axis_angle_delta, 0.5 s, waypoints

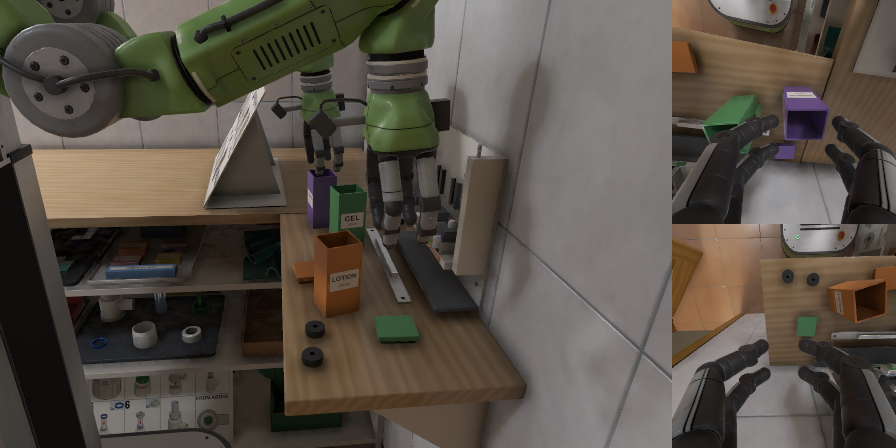R 480 -219 197, 10 0 -99, 0 100 0, 33, tips 18 -24 147, 18 24 147, -18 24 147, -18 -24 146. L 443 214 141, 13 6 -99, -14 99 4, 59, tips 18 62 148, 18 -13 147, -18 -13 147, -18 59 147. Base. Camera 344 -684 404, 12 91 -40, 99 -12 2

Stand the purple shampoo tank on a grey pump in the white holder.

right position: 0.0 0.0 0.0; gripper: 3.2; index: 0.0 0.1 0.0; middle: 0.0 0.0 0.0; ring: 0.0 0.0 0.0
left position: 0.0 -0.1 -1.4; rotation: -0.71 0.11 0.69 0.4; gripper: 7.1; thumb: 0.0 1.3 -0.1; index: 0.0 0.0 0.0; middle: 0.0 0.0 0.0; ring: 0.0 1.0 0.1
base: 0.0 0.0 0.0
